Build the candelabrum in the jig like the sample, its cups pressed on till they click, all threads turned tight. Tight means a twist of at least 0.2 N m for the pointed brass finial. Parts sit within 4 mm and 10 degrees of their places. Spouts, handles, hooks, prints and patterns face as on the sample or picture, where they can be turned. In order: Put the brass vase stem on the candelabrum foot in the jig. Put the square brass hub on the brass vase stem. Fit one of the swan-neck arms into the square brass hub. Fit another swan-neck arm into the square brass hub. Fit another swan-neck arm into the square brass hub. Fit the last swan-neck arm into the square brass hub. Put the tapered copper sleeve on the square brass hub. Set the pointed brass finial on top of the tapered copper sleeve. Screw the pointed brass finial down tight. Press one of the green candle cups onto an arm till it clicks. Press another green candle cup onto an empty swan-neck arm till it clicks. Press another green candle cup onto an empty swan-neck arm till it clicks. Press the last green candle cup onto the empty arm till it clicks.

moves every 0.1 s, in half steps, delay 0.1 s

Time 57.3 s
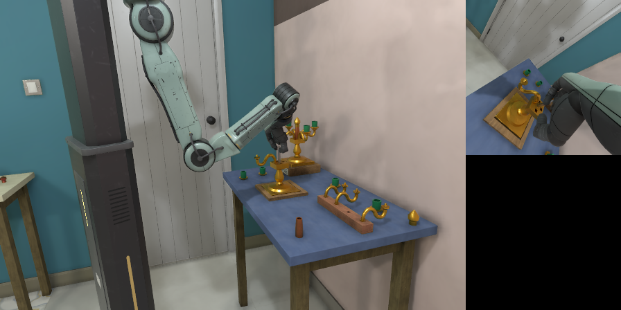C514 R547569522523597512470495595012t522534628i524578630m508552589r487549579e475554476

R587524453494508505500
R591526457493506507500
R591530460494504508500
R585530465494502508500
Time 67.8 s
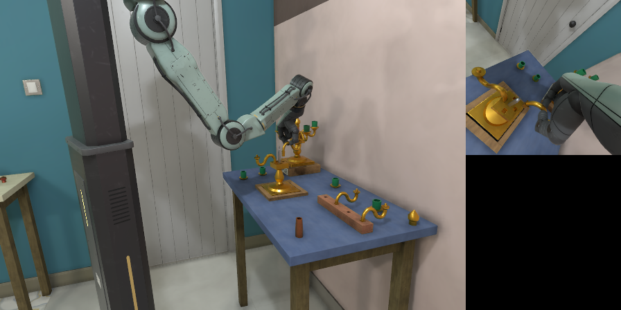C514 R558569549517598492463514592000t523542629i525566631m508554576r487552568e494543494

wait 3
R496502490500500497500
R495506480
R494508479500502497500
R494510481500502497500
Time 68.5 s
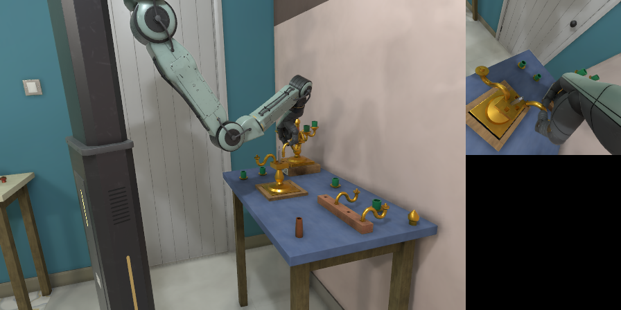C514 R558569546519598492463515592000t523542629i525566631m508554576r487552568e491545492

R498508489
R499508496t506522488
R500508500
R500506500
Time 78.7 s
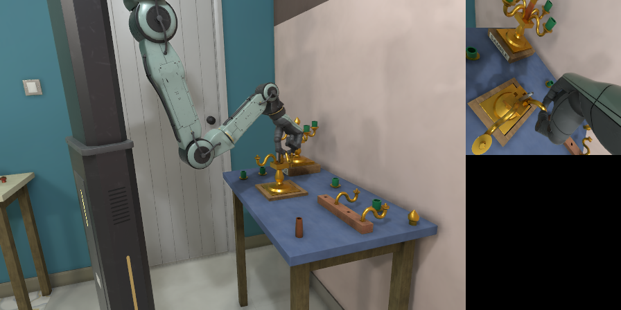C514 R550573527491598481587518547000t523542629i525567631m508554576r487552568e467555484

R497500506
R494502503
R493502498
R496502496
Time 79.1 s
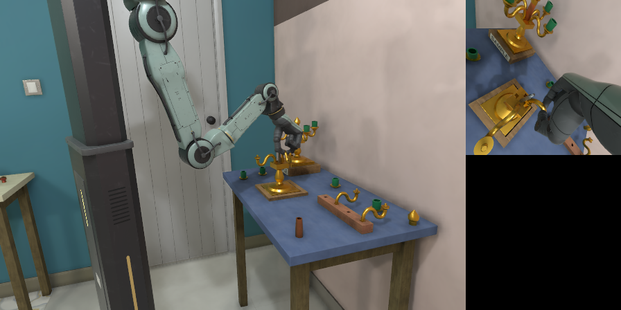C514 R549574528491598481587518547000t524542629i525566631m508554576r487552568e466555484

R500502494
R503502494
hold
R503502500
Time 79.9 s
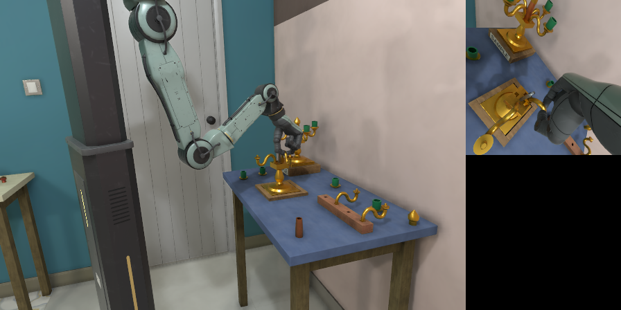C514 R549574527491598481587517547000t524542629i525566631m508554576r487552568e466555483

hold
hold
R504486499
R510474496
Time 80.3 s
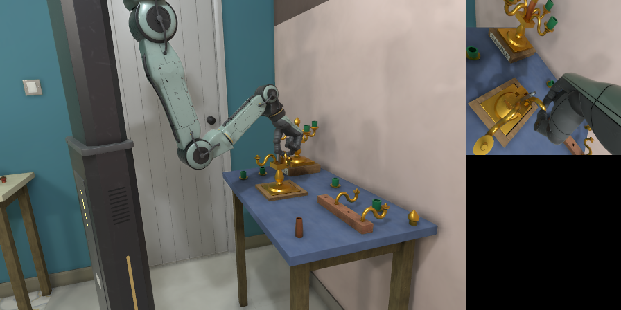C514 R549575527490598481587518547000t525542629i525566630m508554576r487552568e466555484

R516474496
R519480497
R516486496
R511492498
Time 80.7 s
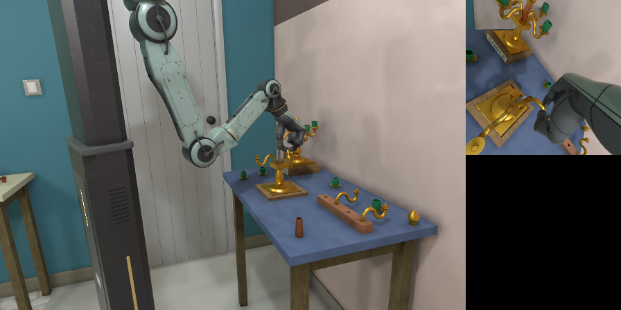C514 R552570527491598481587517547000t525542629i525566631m508554576r487552568e470554485

Rt501522487i504481487
hold
hold
hold
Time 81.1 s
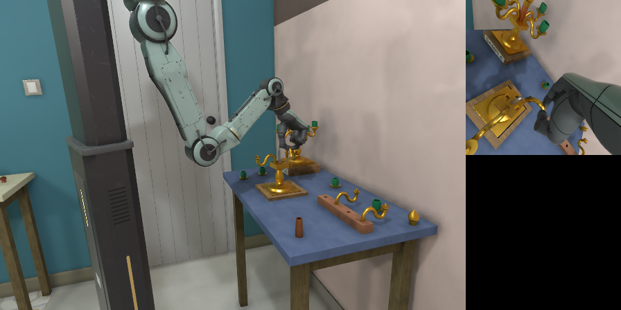C514 R554569526491598481587518547000t524542629i525567631m508554576r487552568e472554486

hold
hold
R500498500493494501500
R501498501486488499500
R503498503483484499500
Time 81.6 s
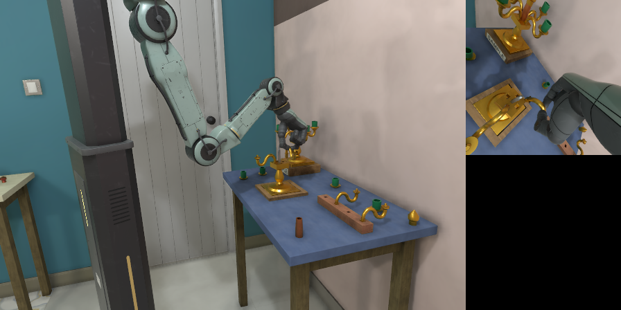C514 R554569526491597477585520549000t524542629i525567631m508554576r487552568e472554486

R501498501480482499500
R500498500483484499500
R500498500489488500500
R500498500494494500500
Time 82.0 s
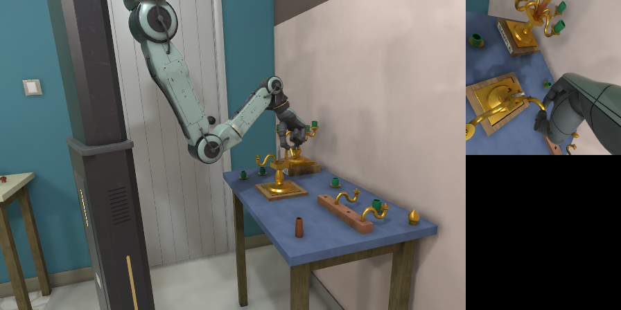C514 R554569526496593464579526556000t524542629i525567631m508554576r487552568e474553489

hold
hold
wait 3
R490502501
R480504502
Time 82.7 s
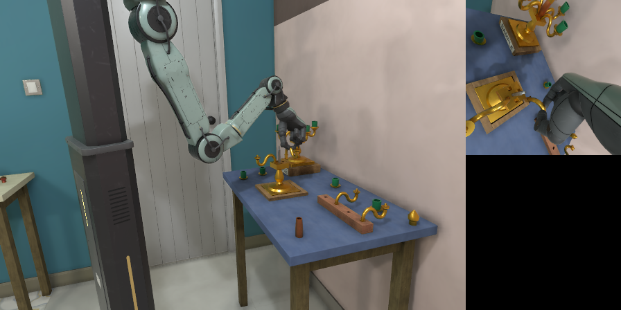C514 R554569526496592462578526557000t524542629i525567631m508554576r487552568e474553489

R479506503
R481510503
R489510502
R496506501
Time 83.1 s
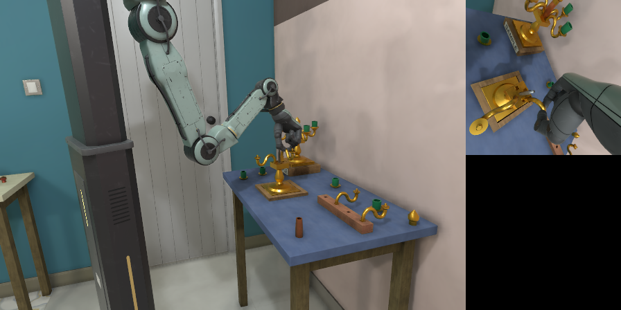C514 R550570527496592462578526557000t524542629i525567631m508554576r487552568e471554488

R500506500
R500506500t500521487
R500506500
R500506500
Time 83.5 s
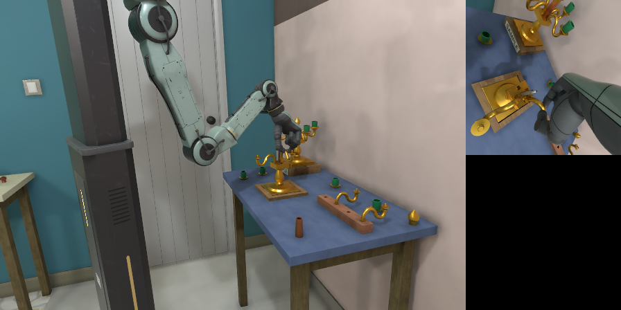C514 R550572527496592462578526557000t524542629i525567631m508554576r487552568e470554488

R499504499
R497502497
R500502497
R504502499
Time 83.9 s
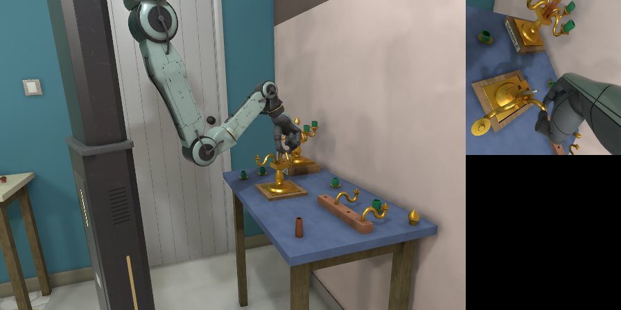C514 R550573526496593462578526557000t523542629i525567631m508554576r487552568e469554487

R504502502
R503502506
R500502506
R496504504
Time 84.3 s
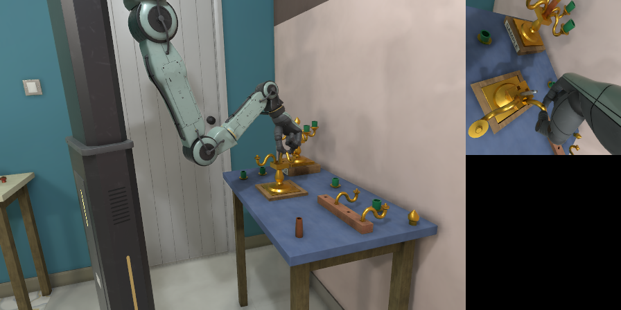C514 R550573527496593462578526557000t522542629i525567631m508554576r487552568e470554487

R494504503
R494504500
R496504496
R497504494
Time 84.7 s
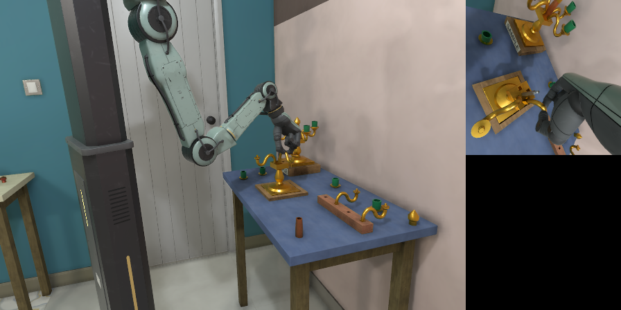C514 R549573527496593462578526557000t521542629i525567631m508554576r487552568e469554487

R500502494
R503502497
R503504500499500499500
R501504501
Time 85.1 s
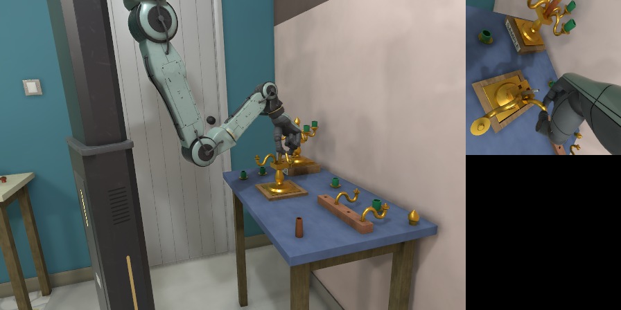C514 R550574526496593462578526557000t521542629i525567631m508554576r487552568e469554487

R500506503
R500508503
R499508501
hold
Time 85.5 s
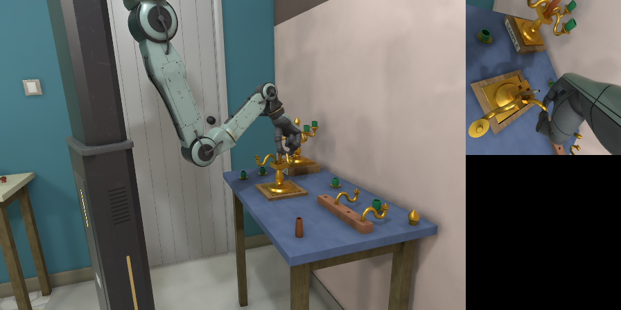C514 R550574527497593462578526557000t521542628i525567631m508554576r487552568e469554487

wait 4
Rt505521488
hold
hold
R499494501497502497500
R499488501495504494500
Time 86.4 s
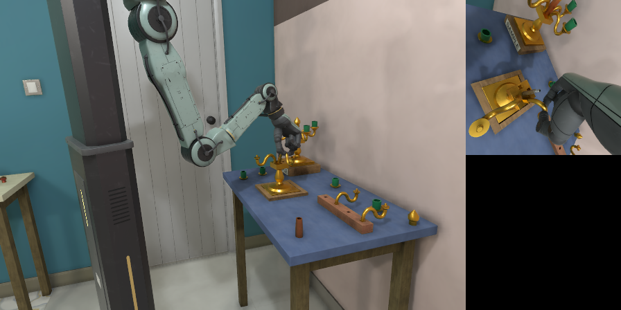C514 R550574527497593462578526557000t521542629i525567631m508554576r487552568e468554487

R497486503492508488500
R496486501491510484500
R494490503489510483500
R497494503488512484500
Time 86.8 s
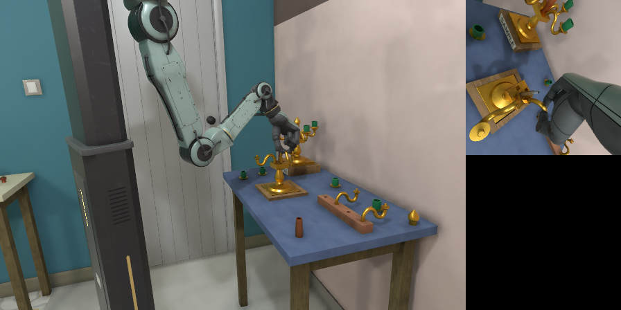C514 R549571527503590457584521550000t521542629i525567631m508554576r487552568e465555488

R497496503491510487500
R497498503492506491500
R499500501495504494500
R500502500
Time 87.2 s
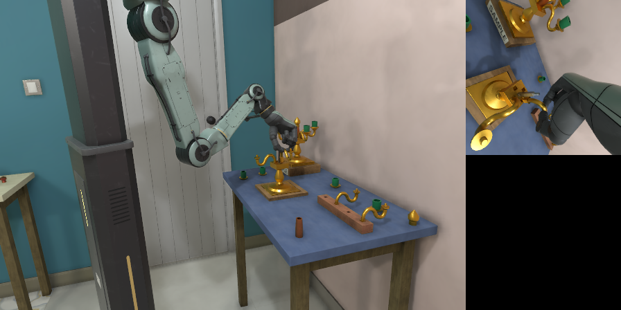C514 R549571527508586450589517543000t521542629i525567631m508554576r487552568e464555488

hold
hold
hold
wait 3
R500502500501500501500t506521488
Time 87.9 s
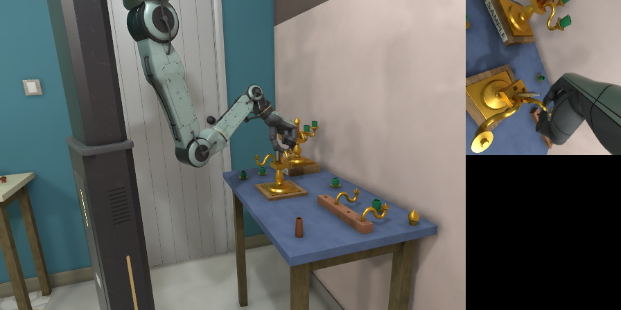C514 R549571527508586450589516543000t521542629i525567631m508554576r487552568e464555488

R501506499503502503500
R501506499
R500506500
R500508500
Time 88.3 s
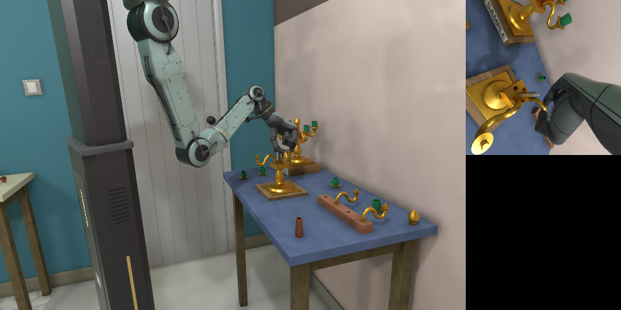C514 R549572527506587451589517542000t523542629i525566631m508554576r487552568e464555488

R500510500
R500510500
R500512500
R500510500500500500500
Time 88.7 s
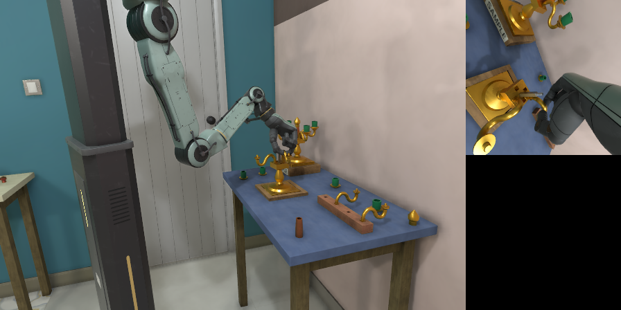C514 R549573527507587452589517542000t523542629i525566630m508554576r487552568e463555488

hold
hold
hold
R500494500496496501500
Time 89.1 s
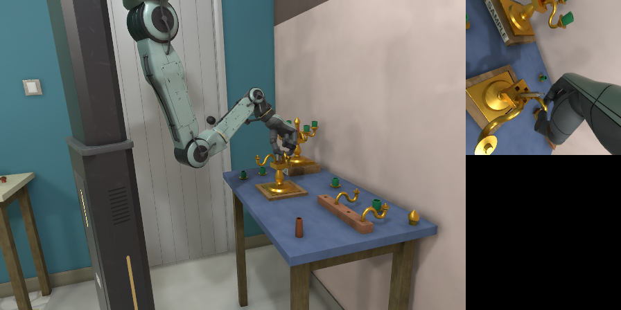C514 R549574527507588452589516542000t524542629i525566630m508554576r487552568e463555487

R499488501490492504500
R500486503487490507500
R500488503484488506500
R499492501483486508500
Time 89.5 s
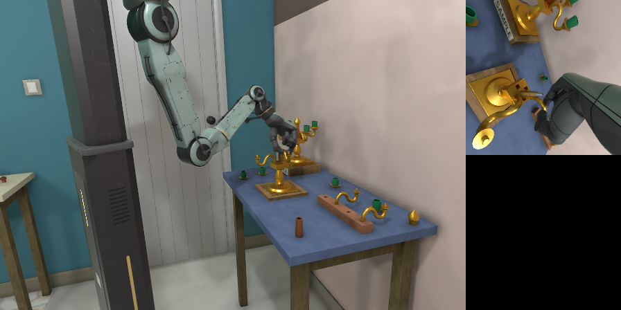C514 R549572527507584446586523546000t524542629i525566630m508554576r487552568e465555489

R497496503483484508500
R499498501484486506500
R500500500488490505500
R500502500494494503500
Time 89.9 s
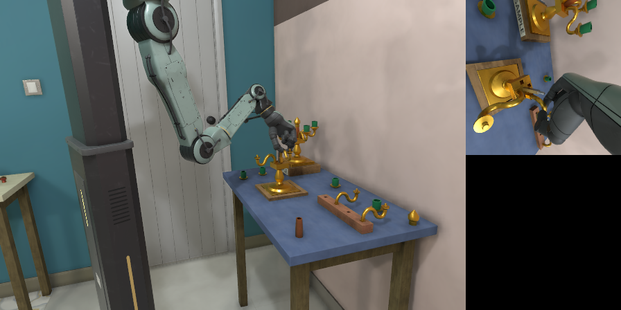C514 R549571527509577436578534552000t524542629i525566630m508554576r487552568e467554492

hold
R499500501499500501500
R499500501
hold
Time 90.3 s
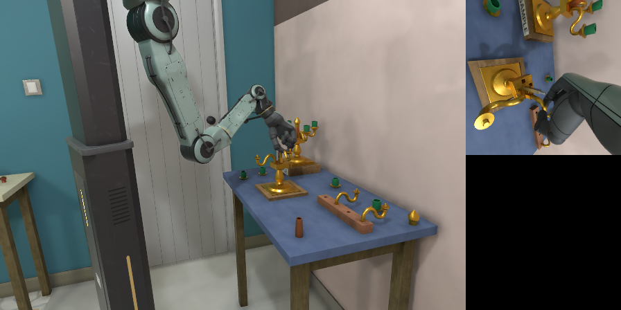C514 R549571527509576435578535552000t524542629i525566630m508554576r487552568e467553493

Rt502522487
hold
hold
hold
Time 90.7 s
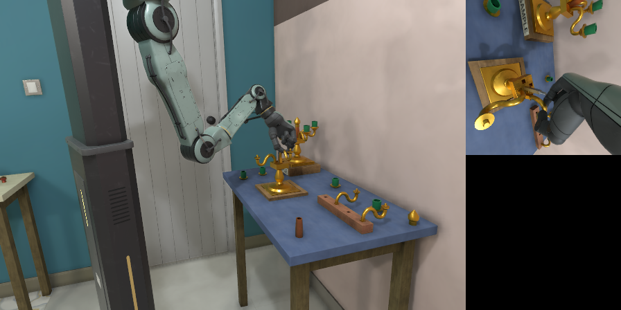C514 R549571527509576435578535552000t523542629i525566630m508554576r487552568e467553493

hold
R501500499504498499500
R501500499507498499500
R500500497509498498500
R502502496509498498500
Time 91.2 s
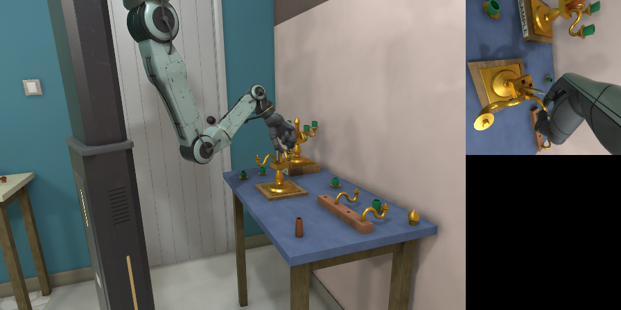C514 R549571527510577438577533554000t523542629i525566631m508554576r487552568e467554492

R503504497507500499500
R503504500
hold
R500500500
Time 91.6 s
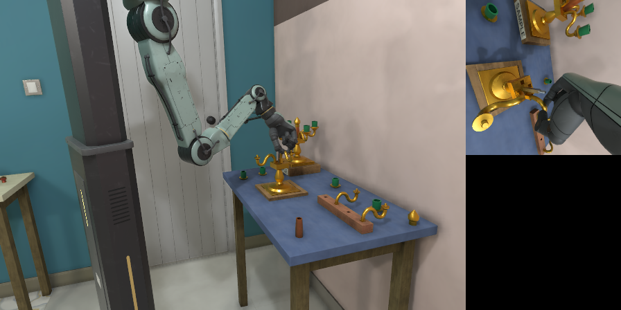C514 R549572527511580441577530556000t523542629i525566631m508554576r487552568e466554490

hold
hold
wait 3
R500498500
hold
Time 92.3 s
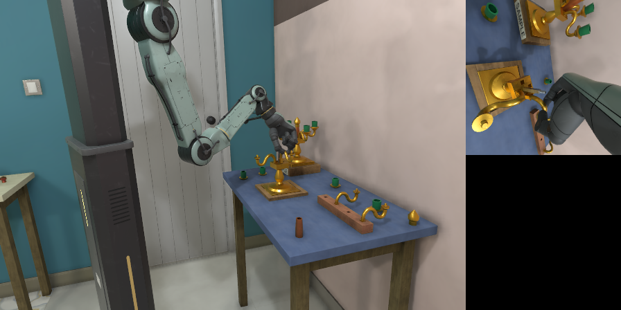C514 R549572527511580441577530556000t523542629i525566631m508554576r487552568e466554490

hold
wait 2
R503500503
R504500504
hold
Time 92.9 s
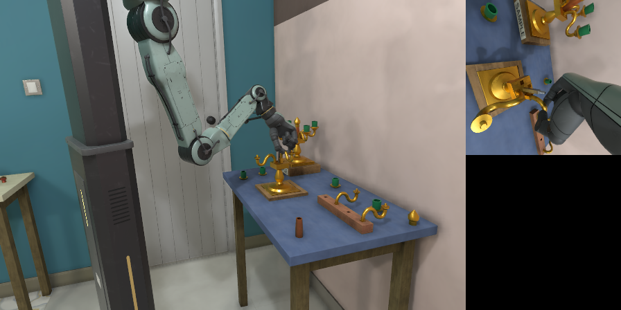C514 R550572527511580441577530556000t523542629i525566631m508554576r487552568e466554490

hold
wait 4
R501502499
R501504499
hold
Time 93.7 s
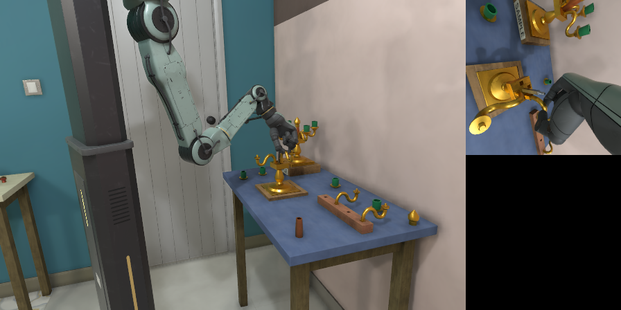C514 R550572527511580441577530556000t523542629i525566631m508554576r487552568e466554490

hold
hold
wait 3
R500502500
R500504500
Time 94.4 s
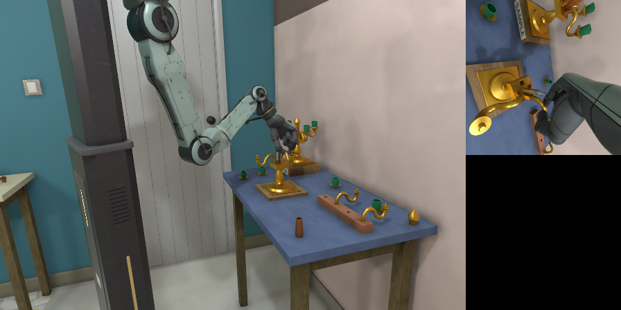C514 R550573527511580441577530556000t523542629i525566631m508554576r487552568e466554490

R500504500
hold
hold
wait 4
R499504499501500499500
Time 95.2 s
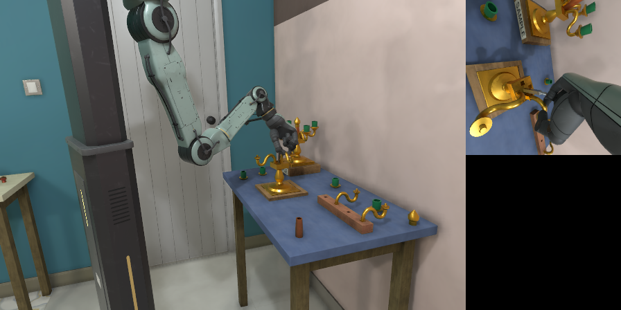C514 R550573527511580441577530556000t523542629i525566631m508554576r487552568e466554490

R499506499503500497500
R499508499503502497500
R499508499502502496500
R497508500502502496500
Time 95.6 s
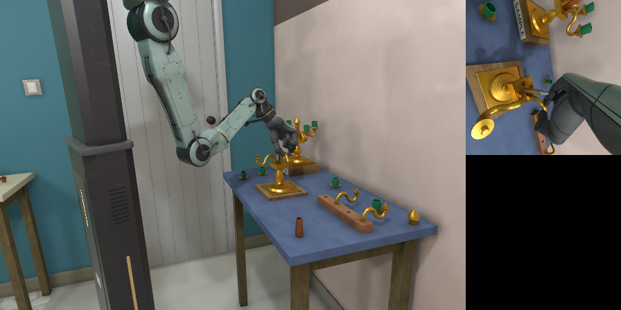C514 R550575527513581443579527556000t523542629i525566631m508554576r487552568e464555488

R497508500502502496500
hold
hold
R500500500
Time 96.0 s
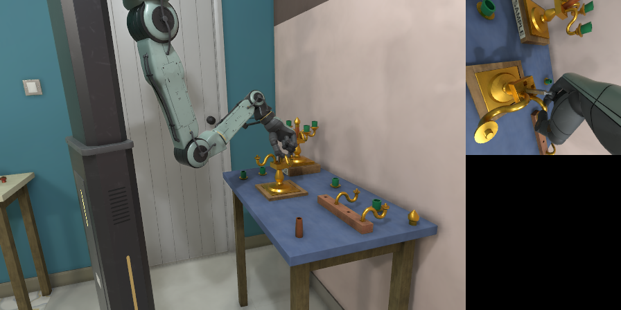C514 R550576527514581443579525555000t523542629i525566631m508554576r487552568e463555487

hold
Rt502517491i503485491
R499502499t501506497i501495497
R499504499t500499500i501500500
R500504500i500501500
Rt500499500
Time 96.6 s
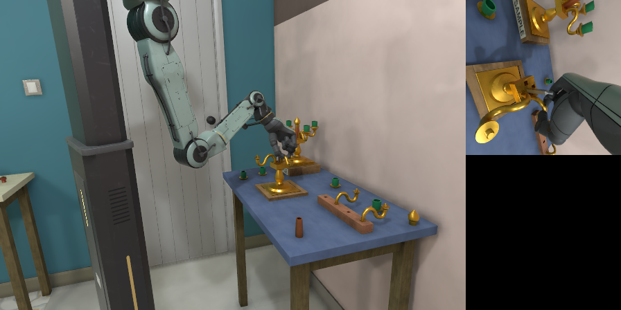C514 R549577527514581443579525555001t523541629i525567631m508554576r487552568e462556487

Rt500499500i499501500
Rt500497499i500503499
Rt500495500i499507499m500499504r500499503
Rt500496500m500499508r500499506
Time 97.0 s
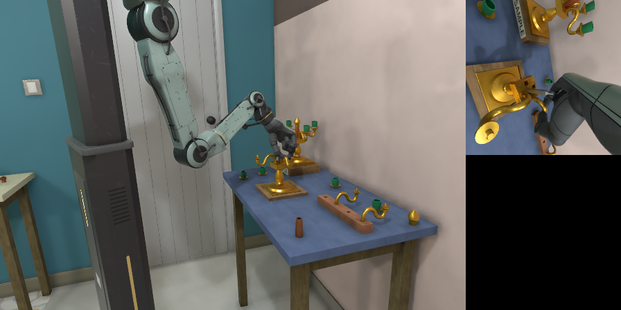C514 R549577527514581443580525555004t523538628i524570631m508553576r487552568e462556487

R499496501t500499500i500503500m500498509r500499506
R497476514500502500500t500498500i500504500m500500507r500499506
R501456521501508499500m500501505r500498505
R521458497504524499500t499499500m500501504r500498505
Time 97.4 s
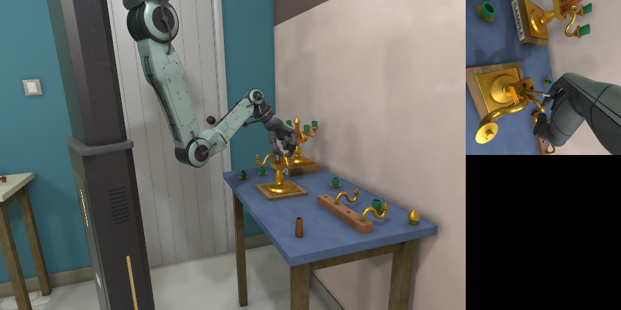C514 R549572529513581443581524553011t523535629i524577630m508552587r487549577e465555490

R544472462507540499500
R558484439509548498500
R560494429509550495500
R557502426507550493500
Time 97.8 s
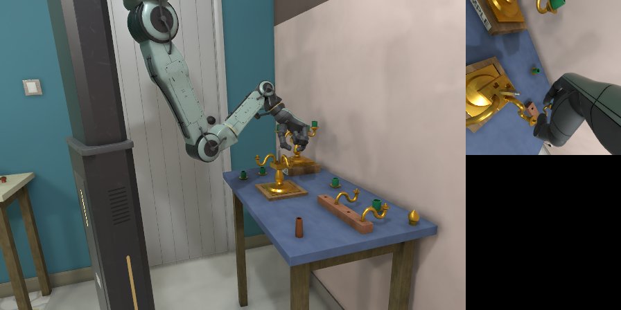C514 R558568520497585447594521528011t522535629i524578630m508552589r487548579e472552493

R557506426505550493500
R557506426505550493500
R556508424505548493500
R556512424503548492500
